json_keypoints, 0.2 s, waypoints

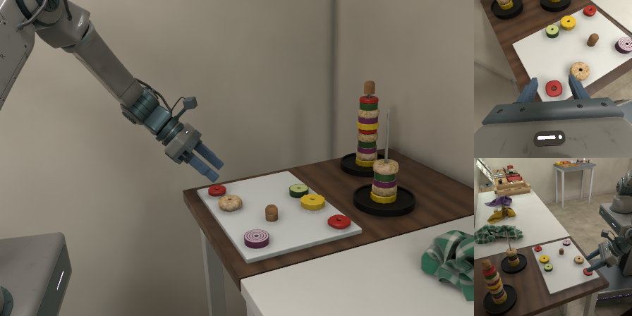R 460 461 72, 69 -18 -70, -26 -97 0, 63. Camera 395 -552 494, 11 93 -36, 99 -14 -6
{"arm": {"points": [377.4, 483.4, 156.9, 470.3, 501.3, 72.2, 449.1, 421.4, 72.5]}}

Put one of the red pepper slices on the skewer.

{"arm": {"points": [377.5, 483.6, 152.7, 469.9, 500.1, 68.1, 449.5, 423.1, 68.3]}}
